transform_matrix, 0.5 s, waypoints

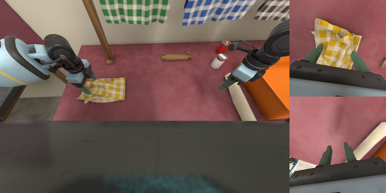R 420 -353 922, 0 0 -100, 66 -75 0, 35. L 466 283 852, 0 0 -100, 100 -8 0, 83. Base. Head 0 63. Camera 182 0 1276, 45 0 -89, 0 -100 0
right matrix: 0.753 0.658 -0.002 0.420 0.658 -0.753 0.002 -0.353 0.000 -0.003 -1.000 0.922; gripper: 0.035
left matrix: 0.079 0.997 -0.003 0.466 0.997 -0.079 -0.001 0.283 -0.001 -0.003 -1.000 0.852; gripper: 0.083
base: 0.000 0.000 0.000
head: 0.001 1.101

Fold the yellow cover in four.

left matrix: 0.001 1.000 -0.003 0.466 1.000 -0.001 -0.001 0.277 -0.001 -0.003 -1.000 0.834
